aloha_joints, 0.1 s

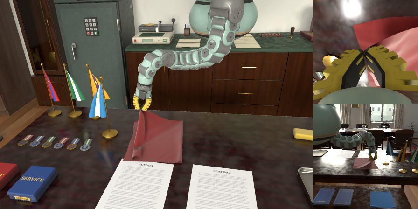R joints 47 6 30 24 54 -34 -48, 377 -364 97, 2 -20 -98, -9 97 -21, 2. Torso joints 654. Camera 1371 -83 631, -87 -18 -45, -18 98 -5
[0.815, 0.108, 0.525, 0.424, 0.946, -0.600, -0.830, 0.02, 0.654]

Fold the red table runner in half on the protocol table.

[0.804, 0.074, 0.519, 0.428, 0.864, -0.547, -0.805, 0.05, 0.654]
